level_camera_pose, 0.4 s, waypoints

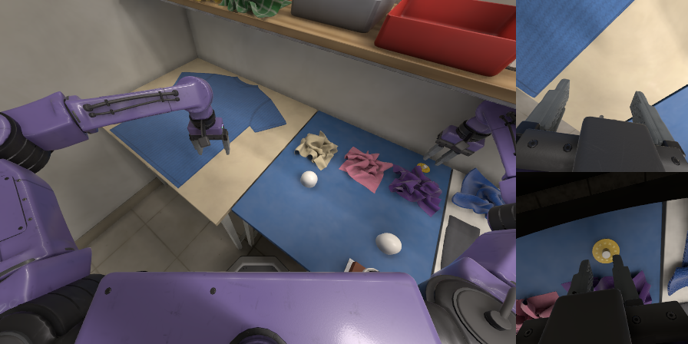R 650 510 385, 0 100 0, 78 0 -63, 29. L -153 462 387, 0 100 0, 100 0 0, 85. Base. Head 0 57. Camera 566, 0 84 54, 100 0 0
R662627346500600500578500437029 L462615347500600500600500500085 B500500500 E500500

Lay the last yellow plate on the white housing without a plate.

R664637346 E501500
